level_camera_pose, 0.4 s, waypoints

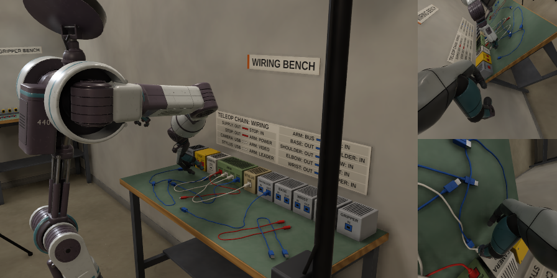R -78 693 1893, 70 71 6, -58 51 64, 40, tips 22 17 153, 22 99 155, 8 54 93. L -402 533 2236, 24 92 30, -80 1 61, 15, tips 25 -34 133, 26 -83 135, 8 -54 93. Base. Camera 739, 0 27 96, 100 2 0
R480673723570571506442551564040t500500500i500500500m500500500 L400633809524592530420501561015t500500500i500500500m500500500 B500500500

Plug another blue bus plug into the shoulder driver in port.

R482670722564575514441538571024t500512501i501488500m500500501 Li501500500m501500500
